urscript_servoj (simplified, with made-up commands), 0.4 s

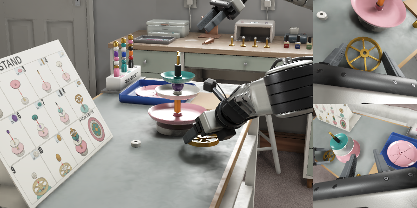R joints 109 78 -90 108 -78 56 -3, 505 -296 270, 64 42 -64, 55 -83 0, 42. L joints 86 41 -111 115 -147 31 58, 469 26 38, 50 -58 -64, -75 -66 0, 87. Torso joints 342. Base. Camera 352 1195 484, 19 -94 -30, -98 -20 0
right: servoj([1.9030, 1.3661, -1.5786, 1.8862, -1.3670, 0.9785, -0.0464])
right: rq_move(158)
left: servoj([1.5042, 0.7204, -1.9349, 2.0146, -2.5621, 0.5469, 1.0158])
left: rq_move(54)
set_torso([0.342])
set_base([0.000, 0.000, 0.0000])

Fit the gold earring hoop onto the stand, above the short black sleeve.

right: servoj([1.8961, 1.3706, -1.5832, 1.8912, -1.3709, 0.9681, -0.0481])
left: servoj([1.7688, 0.6335, -1.9325, 2.0408, -2.2609, 0.6062, 0.9837])
left: rq_move(79)
set_torso([0.346])
